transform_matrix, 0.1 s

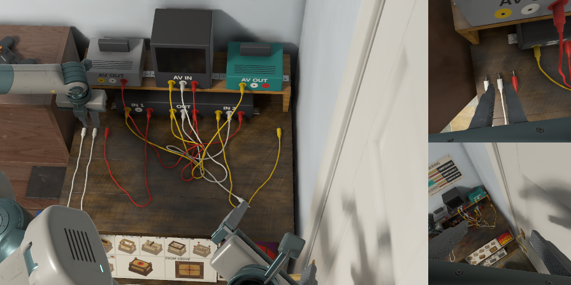R 304 -221 677, 66 30 -69, 5 -93 -36, 128. L 498 567 64, 12 12 -98, 63 -78 -2, 20. Base. Camera -41 -419 1527, 41 38 -83, 66 -75 -1
right matrix: 0.747 0.046 0.663 0.304 -0.204 -0.933 0.295 -0.221 0.633 -0.356 -0.688 0.677; gripper: 0.128
left matrix: 0.768 0.629 0.122 0.498 0.618 -0.777 0.122 0.567 0.172 -0.019 -0.985 0.064; gripper: 0.020
base: 0.000 0.000 0.000

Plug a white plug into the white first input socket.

right matrix: 0.747 0.046 0.663 0.304 -0.204 -0.933 0.296 -0.221 0.633 -0.357 -0.688 0.677
left matrix: 0.773 0.623 0.122 0.497 0.611 -0.782 0.121 0.567 0.171 -0.019 -0.985 0.031
